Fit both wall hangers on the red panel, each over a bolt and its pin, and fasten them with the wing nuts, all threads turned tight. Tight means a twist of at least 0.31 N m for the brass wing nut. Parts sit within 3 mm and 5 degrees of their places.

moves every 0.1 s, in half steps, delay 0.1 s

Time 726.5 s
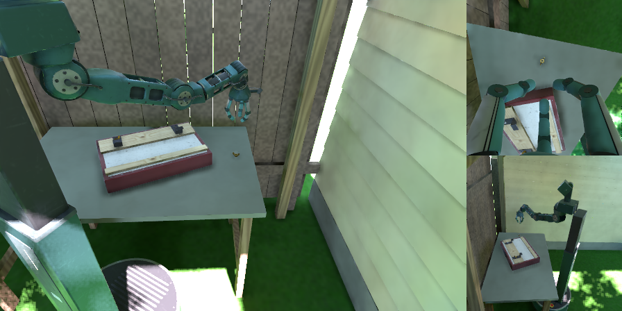C537 R513645524500600500475500403036t500474653i523513652m477513652e458594465

R500546500e500546500
R500546500e500546500
R500546500e500546500
R500546500e500546500
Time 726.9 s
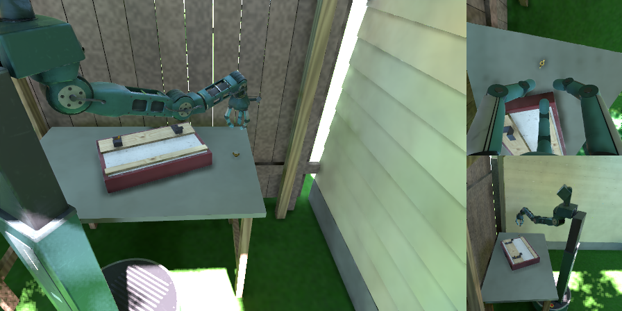C537 R513655524500600500475500403036t500474653i523513652m477513652e458604465

R500544500e500546500
R500546500e500546500
R500544500e500546500
R500544500e500546500
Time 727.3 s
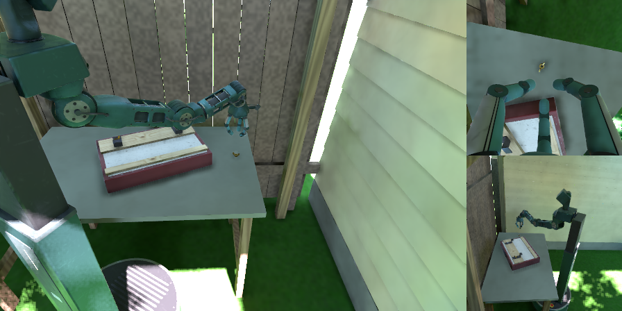C537 R513665524500600500475500403036t500474653i523513652m477513652e458614465

R500544500e500546500
R500546500e500546500
R500546500e500546500
R500544500e500546500
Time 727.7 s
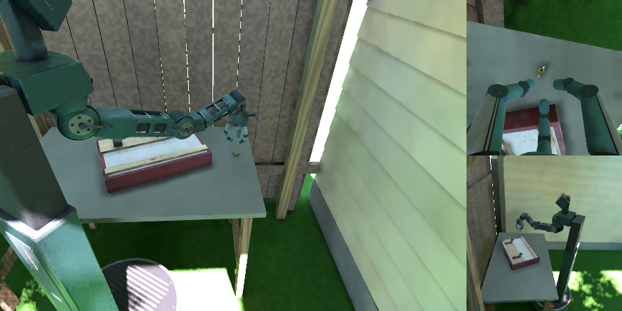C537 R513676524500600500475500403036t500474653i523513652m477513652e458626465

R500540500e500546500
R500534500e500544500
R500526500e500532500
R500516500e500518500
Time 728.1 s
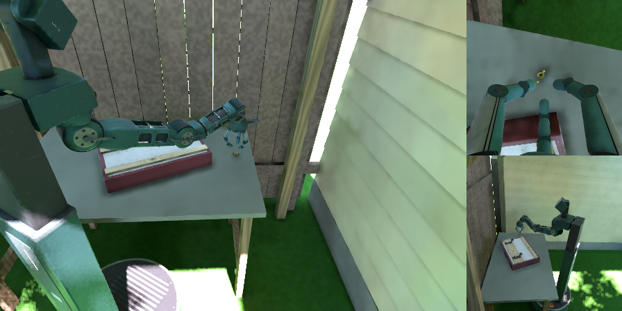C537 R513683524500600500475500403036t500474653i523513652m477513652e458635465

R500508500
hold
hold
hold
hold
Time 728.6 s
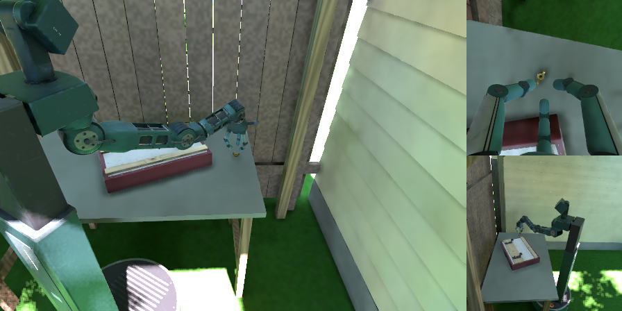C537 R513684524500600500475500403036t500474653i523513652m477513652e458635465

hold
hold
R500518508
R501538516500502500500
R501550512
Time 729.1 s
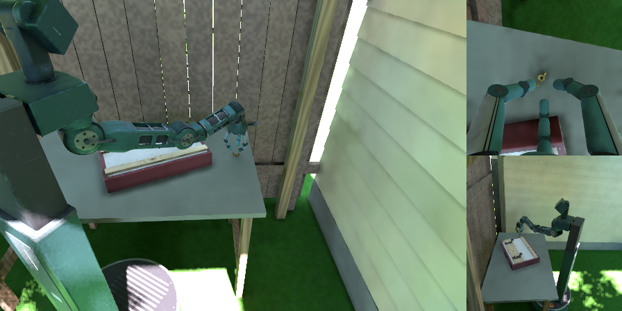C537 R513687525500600500475500403036t500474653i523513652m477513652e458635465

R501550506
R500540500
R502526500
R500520500
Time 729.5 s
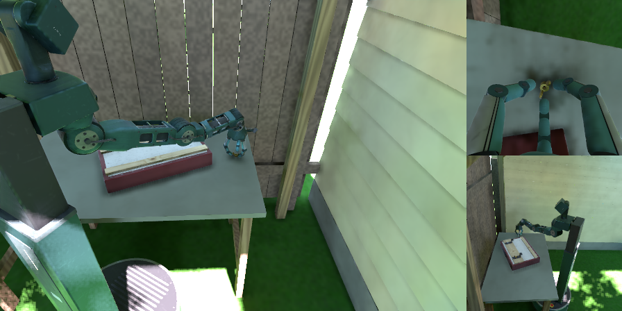C537 R513696526500600500474500403036t500474653i523513652m477513652e459632467

R500516500
R500510500
Rt500499500
hold
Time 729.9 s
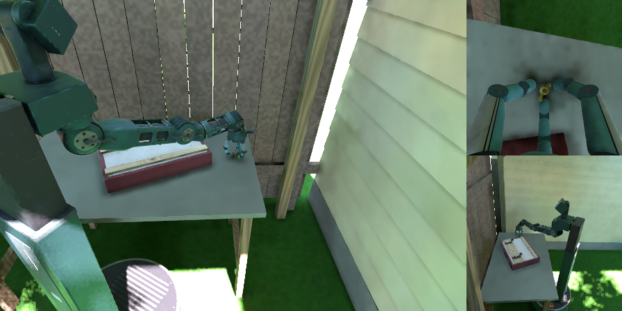C537 R514698526500600500474500403035t500474652i523513652m477513652e459630467

Rt500503500i498499500m502499500
Rt500504500i493496500m507496500
Rt500505500i492495500m509495500
Rt500505500i496498500m504498500
Rt500505500i496498500m504498500
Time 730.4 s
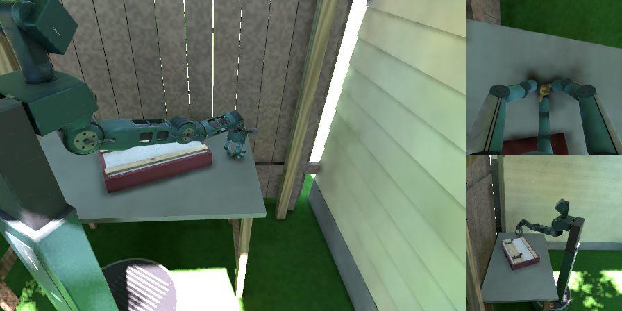C537 R514698526500600500474500403024t500478652i517510652m483510652e459630467

Rt500505500
Rt500502499i496498499m504498499
Rt500506497i491495496m509495496
Ri491495496m509495496
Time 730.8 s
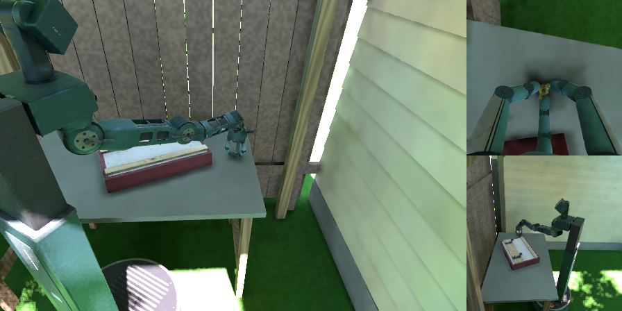C537 R514698526501600500474501403018t500482652i515509652m485509652e459630467

hold
Rm505497498
Ri495497498
hold
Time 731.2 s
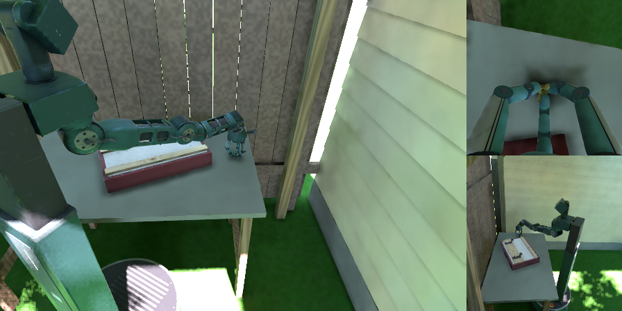C537 R514698527501600501474501403013t500483651i512507651m488507651e459630467

hold
R497500496e500498498
R497488496e500486498
R500472498t500505498i495496497e500470500
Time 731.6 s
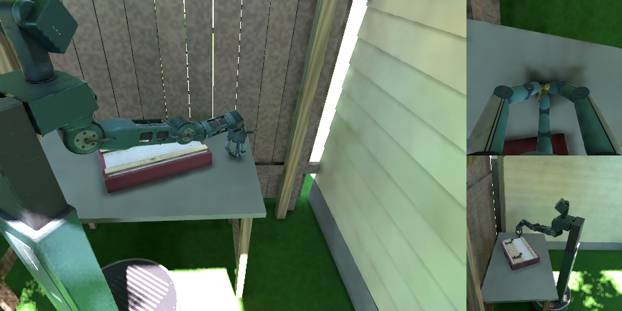C537 R513698526500600500474500403013t500483651i512507651m488507651e459630467

R500456500i495496497e500464500
R500448500i495496497e498468498
R498452500i495496497m505496497e498472498
R498462500i495496497m505496497e500466498
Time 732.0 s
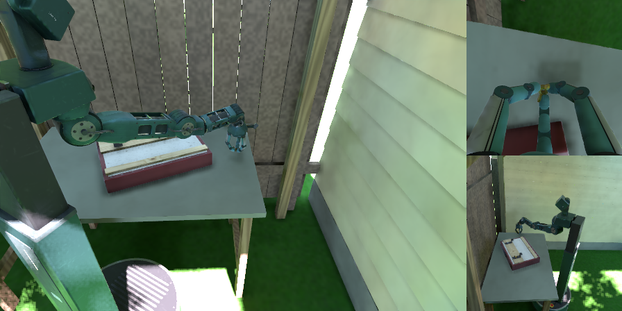C537 R514687526500600500474500403013t500483651i512507651m488507651e459622467

R500464500e500462500
R500464500e500464500
R500466498e500464500
R500464498i495496497m504496497e500460500
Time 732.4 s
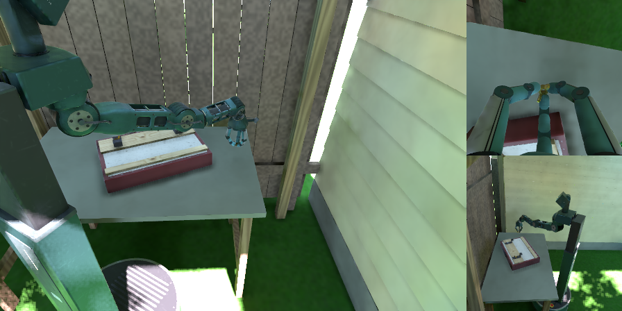C537 R514681526500600500474500403013t500483651i512507651m488507651e459617467

R500460500i495496497m504496497e500458500
R500460500i495496497m504496498e500462500
R500460500i495496497m504496498e500464500
R500464500i496495497m504496498e500464500
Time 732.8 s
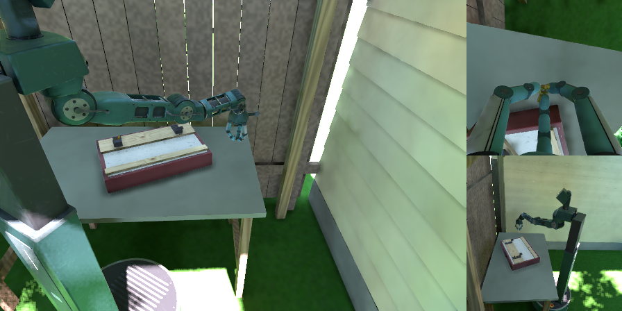C537 R514671526500600500474500403013t500483651i512507651m488507651e459606467

R500466500i496495497m504496497e500464500
R500464500i496495497m504496497e500464500
R500464500i496495497m504496497e500464500
R500468500i496495497m504496498e500462500
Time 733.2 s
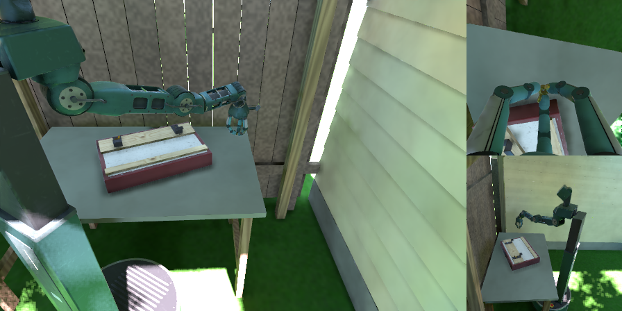C537 R514664526500600500474500403013t500483651i512507651m488507651e459599467

R498476500i496495497m504496498e500458502
R498486500i496495497m504496498e502468502
R500496500i496495498m504495498
Ri496495498m504495498
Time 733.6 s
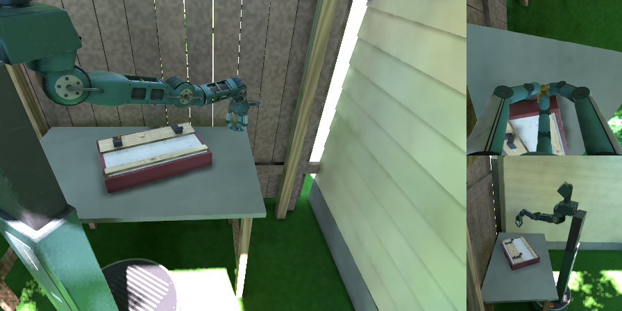C537 R513661526500600500474500403013t500483651i512507651m488507651e459592467

Ri496495498m504495498
Ri496495497m504495497
Ri496495497m504495497
R493498504504496497500i496495497m504495497
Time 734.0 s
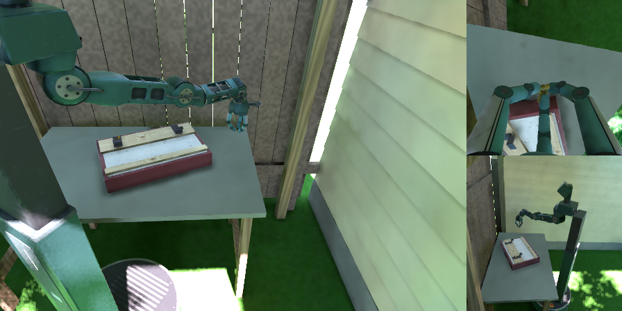C537 R514661526500600500474500403013t500483651i512507651m488507651e459592467

R481496506507492494500i496495497m503495498
R467496507510486490500i496495497m503496498
R451490512516478487500t500506498i496495498m503495498
R434488516517470482500i496495498m503495498
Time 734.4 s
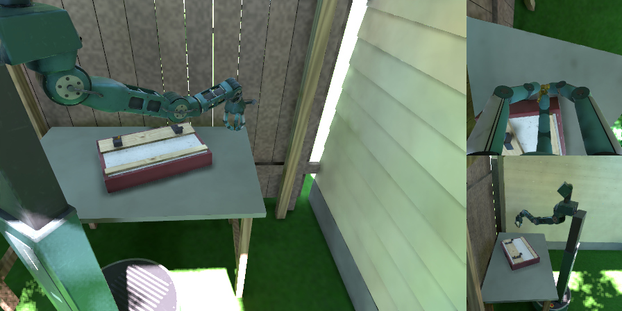C537 R509660528506600506482507402013t500483651i512507651m488507651e454605464

R415486522518462480500i496495498m503495498
R400486529516454478500i496495497m504495498
R394488532510450481500i496495497m504495498
R394490532505450485500i496495497m504495498
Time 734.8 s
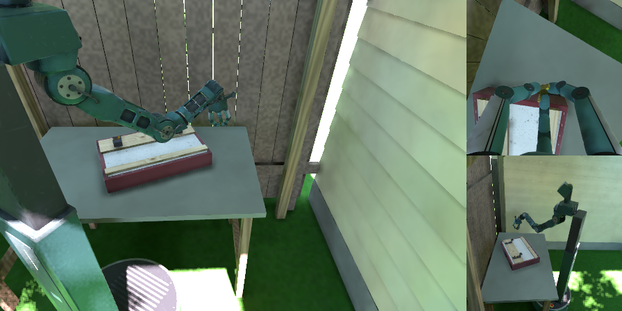C537 R488657534517596523518520404013t500483652i512507651m488507651e438626458

R394492532501450487500i496495497m504495497
R395496534496450491500i496495497m504495497
R397502534491452496500i496495497m504495497
R397508534485452499500i496495498m503495498
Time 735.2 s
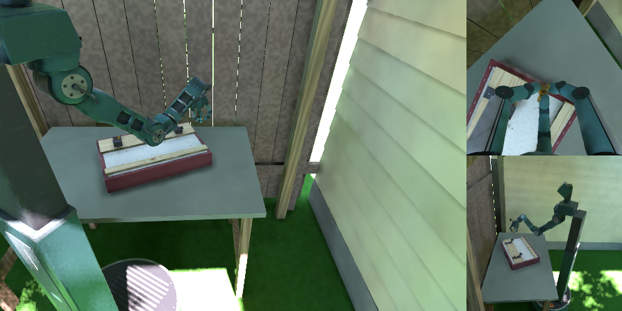C537 R465656541515595526552515416013t500483652i512507651m488507651e430629461

R397516534480452500500i496495498m503495498
R401524535476452503500i496495498m503495498
R412532531471456508500i496494497m503495497
R424534526470462511500i496494497m503495497
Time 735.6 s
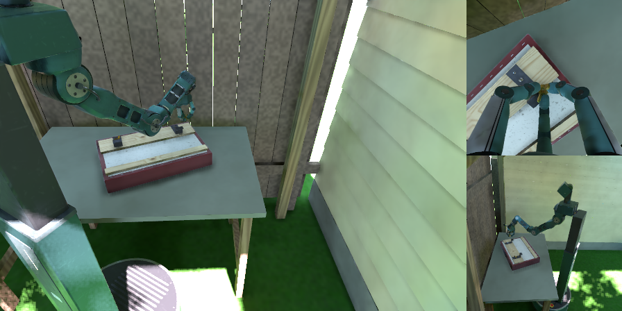C537 R446661547507598516576505435013t500484652i512507651m488507651e426625469

R446526517477474509500i496494497m503495497
R468518511485486507500i496494497m503495498
R485510505493492504500i496494497m503495498
R492504502i497494497m503495498
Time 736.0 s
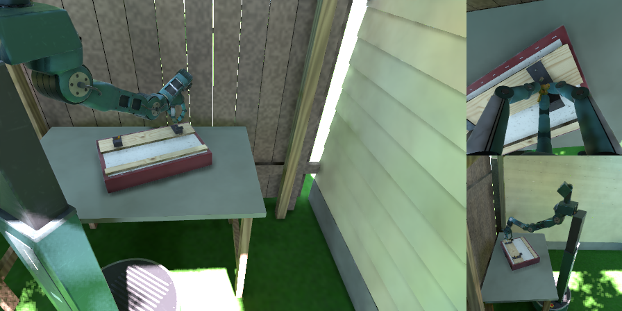C537 R436666550500600500586500449013t500484652i512507651m488507651e425613480

Ri497495497m503495498
Rt500506497i497495497m503495498
Ri497495498m503495498
Ri497495498m503495498
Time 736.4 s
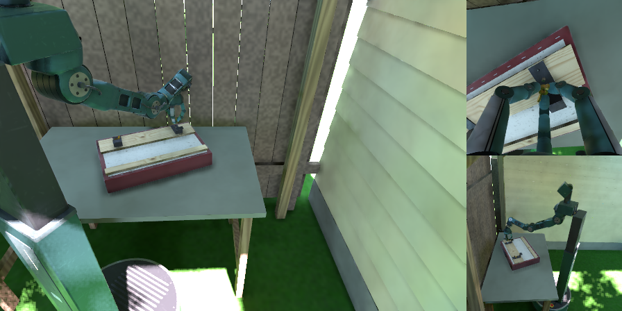C537 R435666550500600501586500449013t500484652i512507651m488507651e425613480

Ri497495498m503495498
Ri496494498m503495498
Ri496494498m503495498
R500500500498500500500i496494498m503495498
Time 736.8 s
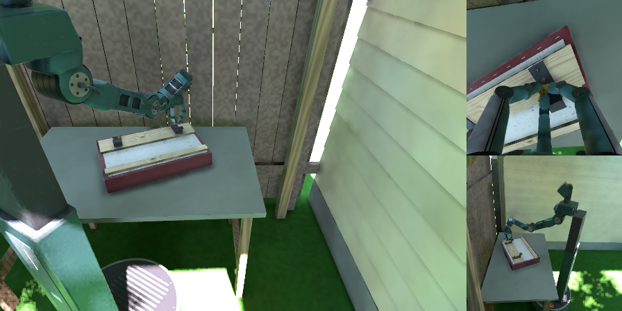C537 R435666550500600501586500449013t500484651i512507651m488507651e425613480

Ri497494497m503495498
Ri497494497m503495498
R500498500i497494497m503495498
Ri497494498m503495498
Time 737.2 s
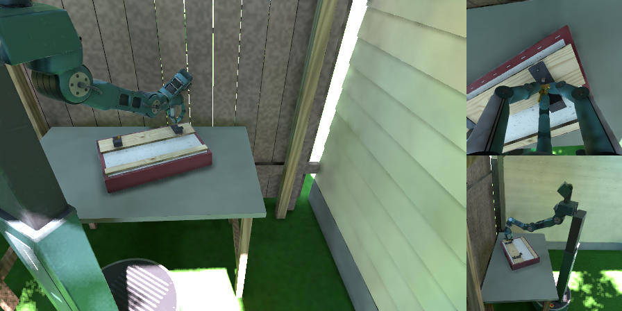C537 R435666550500600500586500449013t500484651i512507651m487507651e425612481

Ri497494498m503495498
R502496500i497494498m503495498
Ri497494497m503495498
R500498500i497494497m503495498
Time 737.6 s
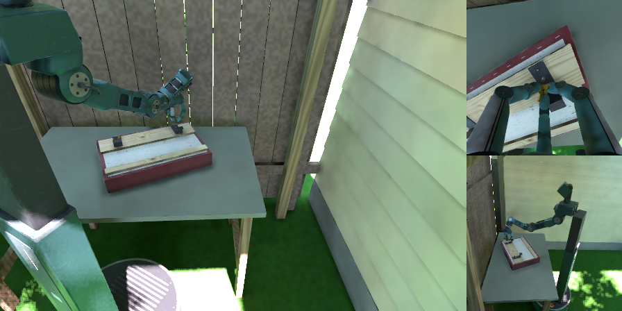C537 R436666550500600500586500449013t500484651i512507651m488507651e425612481

Ri497494497m503495498
Ri497494498m503495498
R500510500i497494498m503495498
R498526500i497494498m503495498
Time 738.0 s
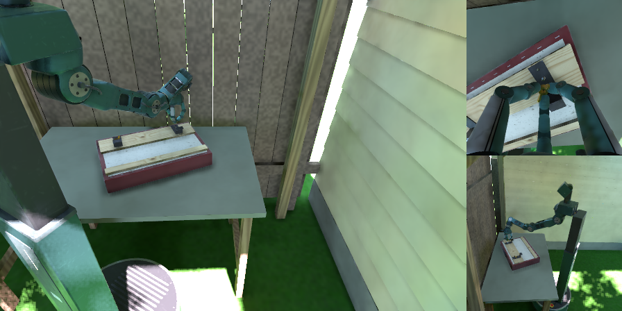C537 R435666550500600500586500449013t500484651i512507651m488507651e425612481

R498534500i497494497m503495498
R500528500i497494497m503495498
R500520500i497494497m503495498
R500516500i497494498m503495498
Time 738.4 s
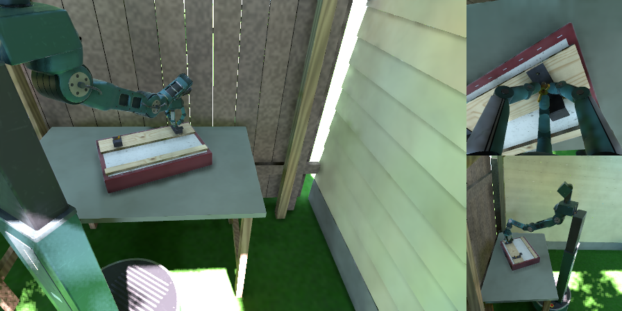C537 R435672550500600500586500449013t500484651i512507651m488507651e425612481

R500514500i497494498m503495498
R500512500i497494498m503495498
R500510500i497494498m503495498
Ri497494498m503495498
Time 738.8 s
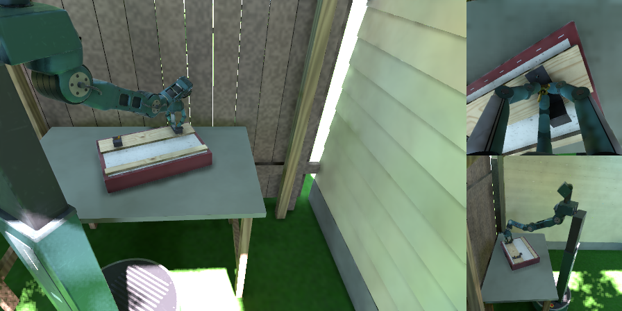C537 R435675550500600500586500449013t500484651i512507651m488507651e425612481

Ri497494498m503495498
Rt500505498i497494498m503495498
Ri497494497m503495498
Ri497494497m503495498
Rt500506497i497494497m502495498
R500500500500510500500i497494498m502495498
R500500500500530500500i497494498m502495498
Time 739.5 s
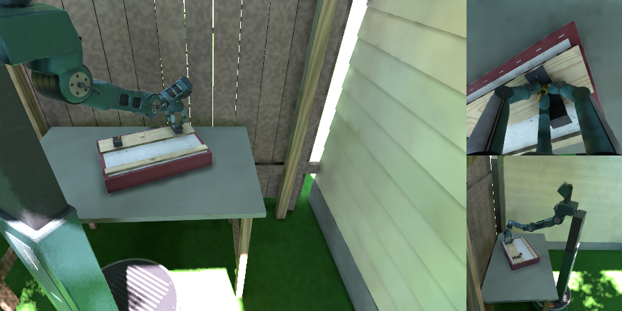C537 R435675550500600500586500448013t500484651i512507651m488507651e425612481

R500500498500550500500i497494498m502495498
R500500498500568500500i497494498m503495498
R500500498500580500500t500505498i498494498m503495498
R500500498502584500500i498495498m503495498
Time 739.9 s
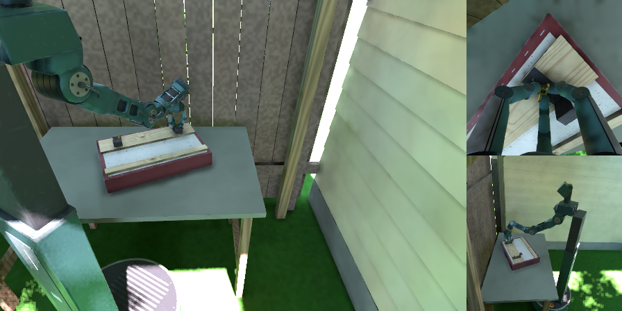C537 R435675550500600499552500415013t500483651i512507651m487507651e420623474

R498500498502576500500t500506498i498495498m503494498
R498500498500566500500i499496499m502495499
R498502500500548500500t500505498i500497499m501496499
R500502500i499497499m501496499
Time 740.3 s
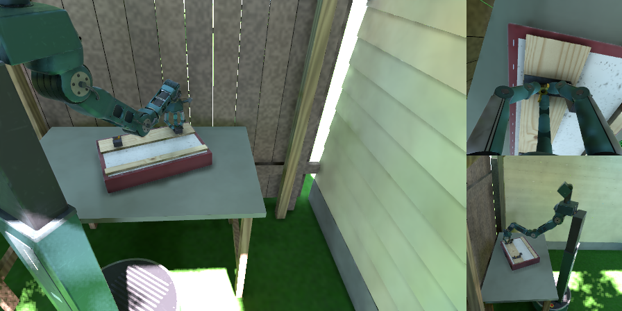C537 R435675550500600500510500400013t500483652i512507651m487507651e416627471

R500500500500506500500i499497499m501496499
Ri499497499m501496499
Ri499497499m501496499
Ri499497499m501496499
Ri499497499m501496499
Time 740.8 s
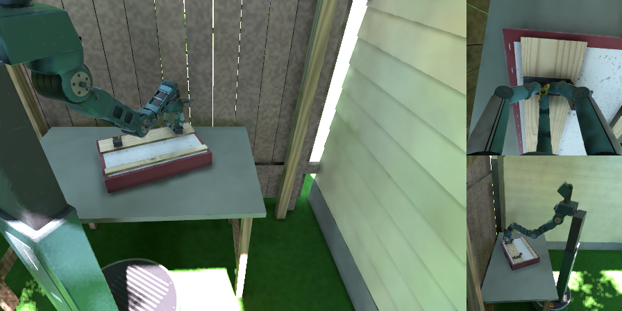C537 R435675550500600500504500400013t500483652i512507651m487507652e415628470

Ri499497499m501496499
R500502500i499497499m501496499
R500504498i499497499m501496498
Ri499497499m502496498
Ri499496499m502496499
Ri498496499m502495499
Rt500506497i497495498m503495498
Rt500505498i498496498m503496498
R500502500t500502499i499499499m501499499
R500498500t500499500i501500500m499500500
R500494500t500498500i502501500m498501500
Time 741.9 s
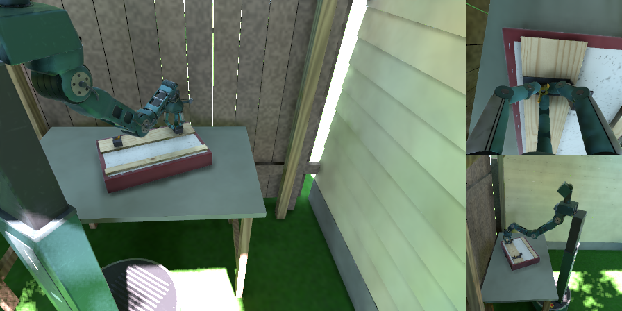C537 R435675550500600500504500400014t500483652i512507651m487507651e415628470

R500488500t500498500i502501500m498501500
R500480500t500498500i503502500m497502500
R502476500500496500500
R510476500500472500500i503502500m497502500
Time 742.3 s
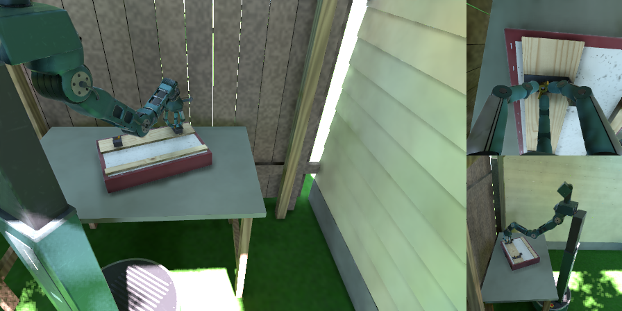C537 R435672550500600500505500400019t500480652i515508651m485509651e415628470

R516480499498442500500t500499500i503502501m498501501
R515488503498410500500m498501501
R506496509500394500500i502501501m498501501
R500498510502402500500t500499501
